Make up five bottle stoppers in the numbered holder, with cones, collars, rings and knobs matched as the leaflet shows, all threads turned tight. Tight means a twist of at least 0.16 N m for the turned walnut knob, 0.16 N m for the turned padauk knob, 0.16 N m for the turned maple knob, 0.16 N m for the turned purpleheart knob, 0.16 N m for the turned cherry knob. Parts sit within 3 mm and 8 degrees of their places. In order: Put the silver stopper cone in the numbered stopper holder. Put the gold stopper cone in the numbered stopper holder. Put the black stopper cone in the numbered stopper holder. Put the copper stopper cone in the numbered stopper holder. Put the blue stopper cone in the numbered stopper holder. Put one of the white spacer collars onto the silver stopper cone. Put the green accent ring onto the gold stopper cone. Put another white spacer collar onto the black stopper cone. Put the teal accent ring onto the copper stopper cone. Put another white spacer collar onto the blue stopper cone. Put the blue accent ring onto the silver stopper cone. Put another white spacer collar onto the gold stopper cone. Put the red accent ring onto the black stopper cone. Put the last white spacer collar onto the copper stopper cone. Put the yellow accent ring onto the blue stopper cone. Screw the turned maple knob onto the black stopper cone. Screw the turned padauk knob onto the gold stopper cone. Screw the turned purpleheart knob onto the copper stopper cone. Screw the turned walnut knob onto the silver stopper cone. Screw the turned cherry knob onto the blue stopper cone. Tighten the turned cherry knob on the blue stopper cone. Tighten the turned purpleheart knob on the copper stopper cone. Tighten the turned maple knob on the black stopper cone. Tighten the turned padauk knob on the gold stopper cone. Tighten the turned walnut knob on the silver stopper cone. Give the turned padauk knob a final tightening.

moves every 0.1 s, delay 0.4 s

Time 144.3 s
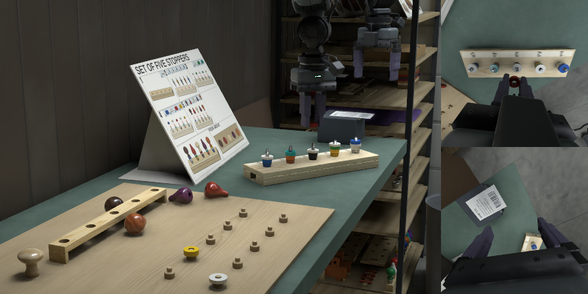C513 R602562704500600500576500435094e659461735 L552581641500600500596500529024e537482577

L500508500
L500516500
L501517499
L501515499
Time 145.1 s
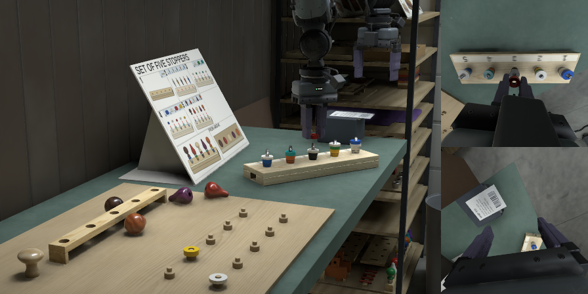C513 R602562704500600500576500435094e660461735 L552589642500600500596500529024e539486578

L500506500
L500502500
hold
hold
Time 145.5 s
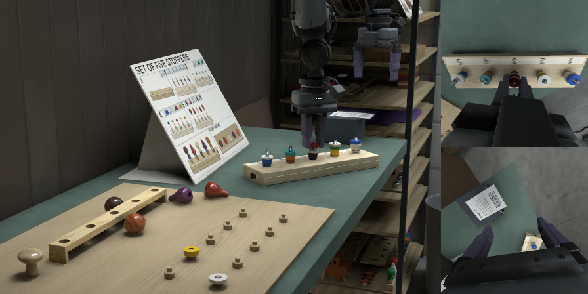C513 R602562704500600500576500435094e660461735 L553594642500600500596500529024e540490579

L500500500500500500512
hold
hold
hold
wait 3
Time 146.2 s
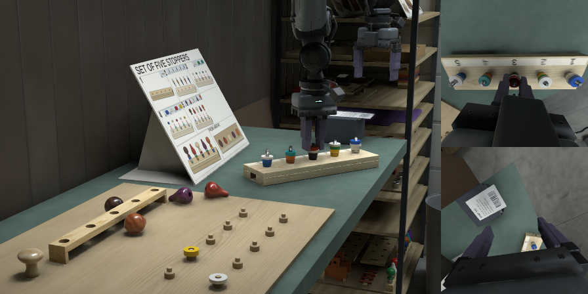C513 R602562704500600500576500435094e660461735 L552595642500600500596500529024e540491579

hold
L500491499e497491499
L499482496
L493482483
L489488467500500500505
L485494456
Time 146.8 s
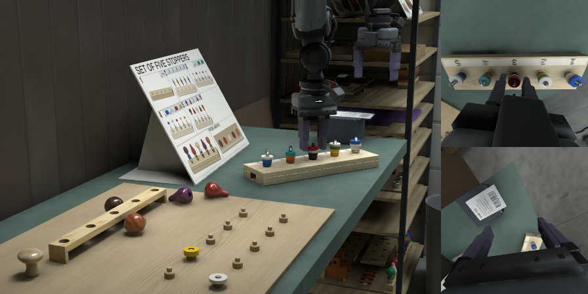C513 R602562704500600500576500435094e660461735 L552595642500600500596500529036e540491579

L484499452
L484501450e487493454
L484501450e490492454
L483500450e493492453
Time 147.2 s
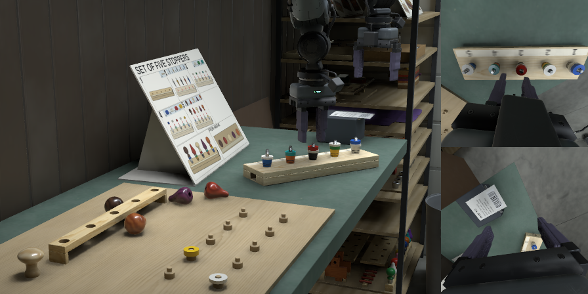C513 R602562704500600500576500435094e660461735 L550589635500600500596500529036e535485571

L483501449e496492452
L483501450e499491452
L483501450
L483500450
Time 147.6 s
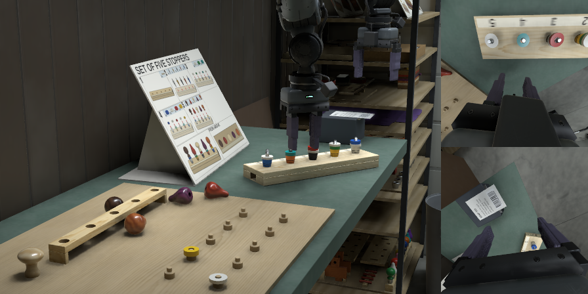C513 R601562704500600500576500435094e660461735 L542588613500600500596500529041e529482550

L484501450
L483501450
L483501450e513490458
L483501450
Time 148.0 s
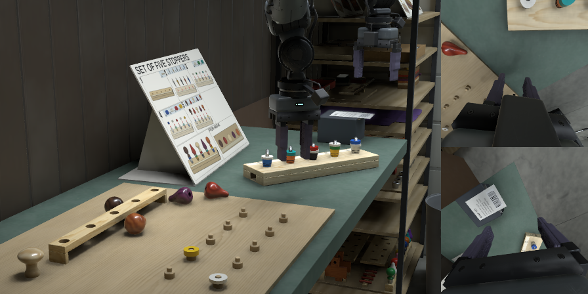C513 R601562704500600500576500435094e660461735 L535588590500600500596500529041e528479529

L483500451
L484500450
L483501450
L483501450
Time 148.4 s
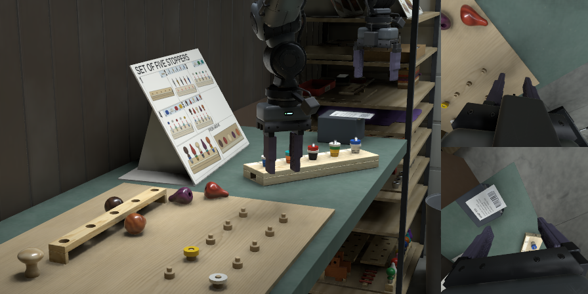C513 R602562704500600500576500435094e660461735 L527589568500600500596500529041e533476508

L483501450
L483501449
L484501450
L483500451
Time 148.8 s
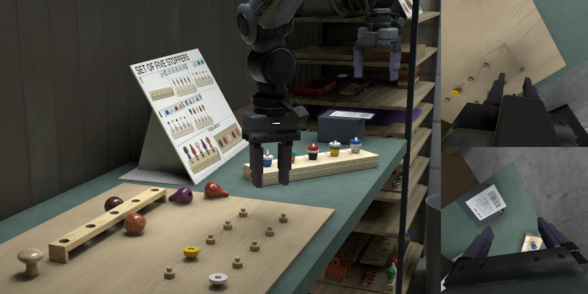C513 R602562704500600500576500435094e660461735 L519589546500600500596500529041e542474492

L483500451
L483501450
L483501450
L483500450
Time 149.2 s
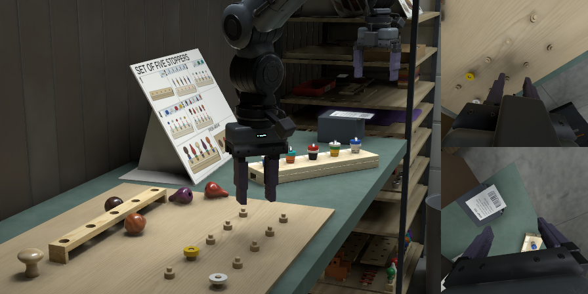C513 R602562704500600500576500435094e660461735 L512589523500600500596500529041e550473481

L484501451
L486506457
L488511467
L493515481
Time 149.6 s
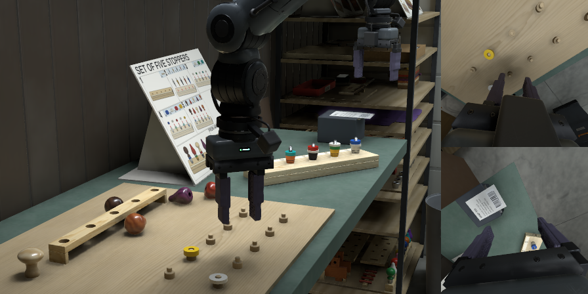C513 R602562704500600500576500435094e660461735 L504590501500600500596500529041e556473476

L498516493
L500510499
hold
hold
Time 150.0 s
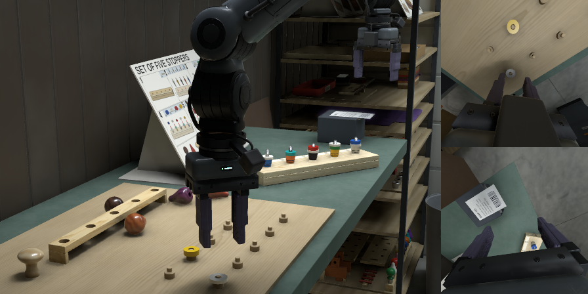C513 R601562704500600500576500435094e659461735 L498592482500600501596500529041e555475476

hold
L500509501
L499518501
L500520501
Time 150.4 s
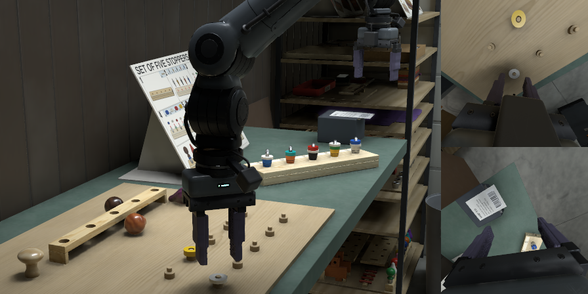C513 R602562704500600500576500435094e659461735 L497597480500600500596500529041e553477478

L500517501
L500510500
hold
hold
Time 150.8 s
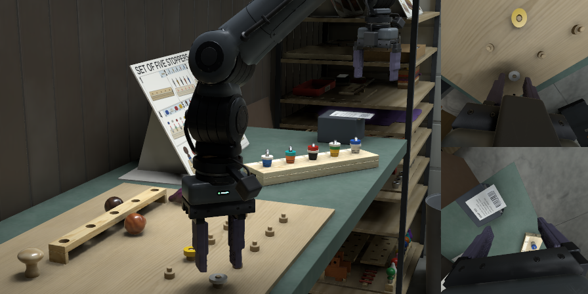C513 R602562704500600500576500435094e659461735 L497601481500600500596500529041e552479480

L499499500500500500460
hold
L500500500
hold
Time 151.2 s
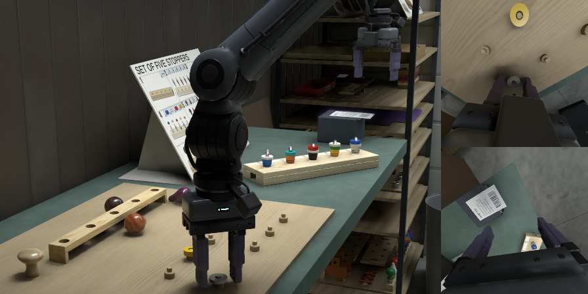C513 R602562704500600500576500435094e659461735 L497605481500600500596500529041e550482482

hold
hold
hold
hold
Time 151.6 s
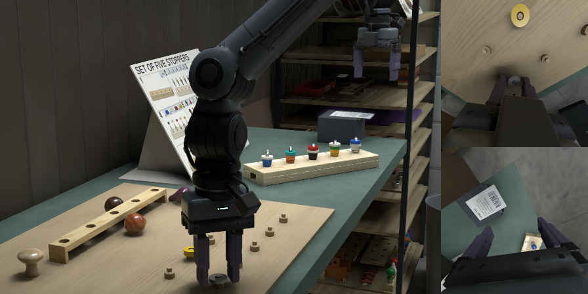C513 R602562704500600500576500435094e659461735 L497605481500600500596500529028e550482482

L500491500
L501481503
L503475513
L507476527
L510484540
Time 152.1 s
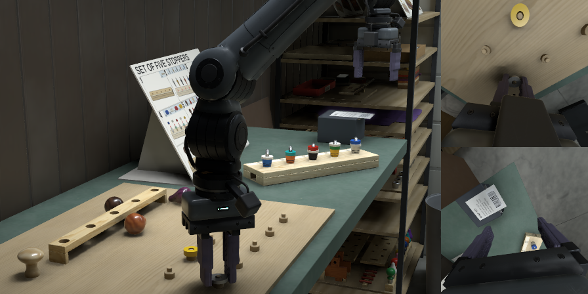C513 R602562704500600500576500435094e659461735 L497605481500600500596500529026e550482482

L513493548
L513496552
L513495551
L513495551e488498511
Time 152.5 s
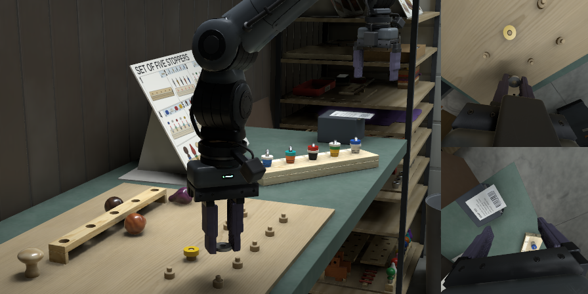C513 R601562704500600500576500435094e659461735 L499594489499600500596501529026e554476477

L514496551
L513495551
L514496550
L513496551
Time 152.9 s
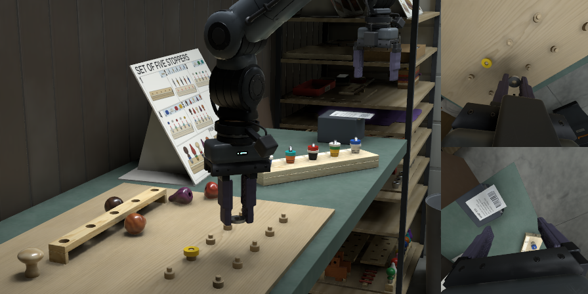C513 R602562704500600500576500435094e659461735 L505592512500600500596500529026e553476478

L513495551
L513495551e480502529
L513495550e480501532
L513495551
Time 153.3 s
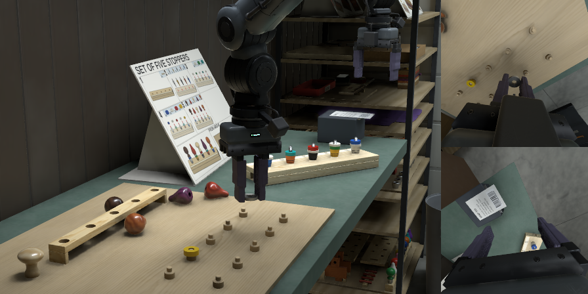C513 R601562704500600500576500435094e659461735 L511590534500600500596500529026e547476485

L514496551
L514496551
L513495551e485505542
L513495551e487503543
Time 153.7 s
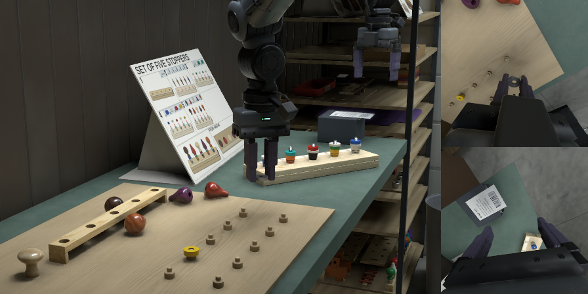C513 R601562704500600500576500435094e659461735 L517588557500600500596500529026e538477497

L513495551e489502546
L513495551
L513495550
L513495550
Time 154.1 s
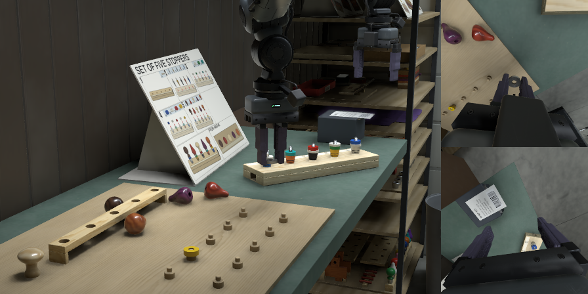C513 R602562704500600500576500435094e659461735 L523586580500600500596500529026e532480514

L513496551
L513495551
L513495550e507501550
L512496546e509500547
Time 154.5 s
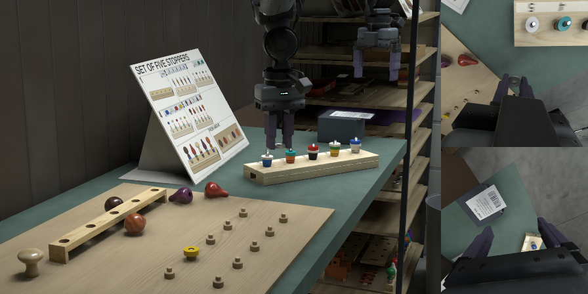C513 R601562704500600500576500435094e659461735 L529584602500600500596500529026e528482534

L510497539e509500537
L507503525
L503508513
L501507505
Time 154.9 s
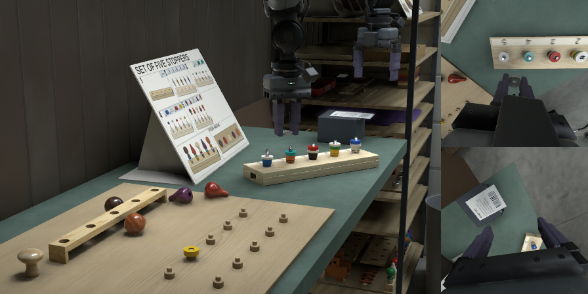C513 R602562704500600500576500435094e659461735 L535582625500600500596500529026e530483556

hold
hold
hold
hold
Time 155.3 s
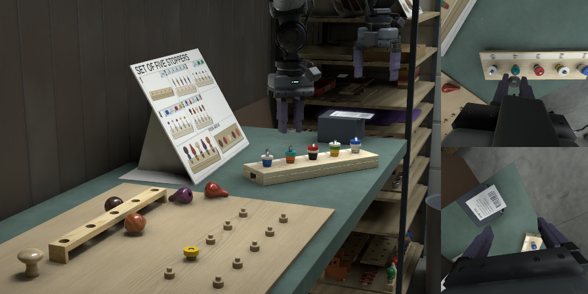C513 R602562704500600500576500435094e660461735 L538583635500600500596500529026e533484568

L501508500
L501515499
L502516499
L500513500
L500512500
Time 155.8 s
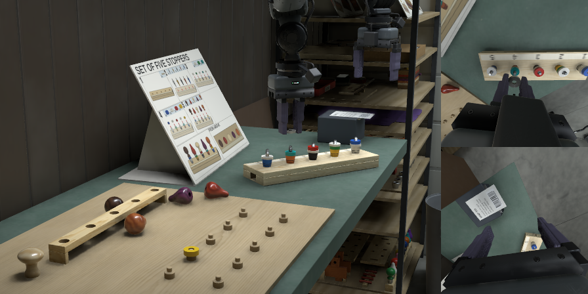C513 R601562704500600500576500435094e660461735 L538584635500600500596500529026e534485568

L500511500
L500511500
L500509500
L501505500
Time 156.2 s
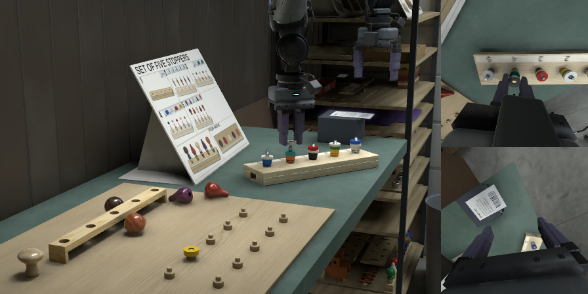C513 R602562704500600500576500435094e660461735 L538591634500600500596500529026e535489569

hold
hold
L500496500
L500486500
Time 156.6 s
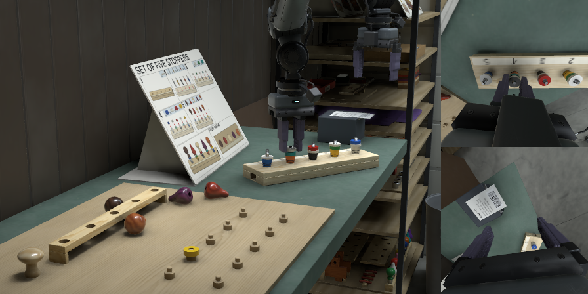C513 R601562704500600500576500435094e660461735 L538594635500600500596500529026e536491569

L500475500
L500472500e495483499
L500482500
L500494500
hold
